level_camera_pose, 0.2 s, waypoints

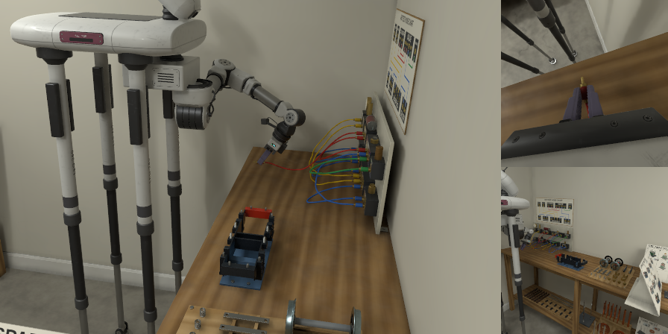R 69 662 1731, -51 85 15, 27 -1 96, 12. Base. Camera 717, 1 37 93, 100 -4 0
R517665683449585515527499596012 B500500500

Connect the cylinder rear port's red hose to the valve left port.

R520661681456590505509499600000
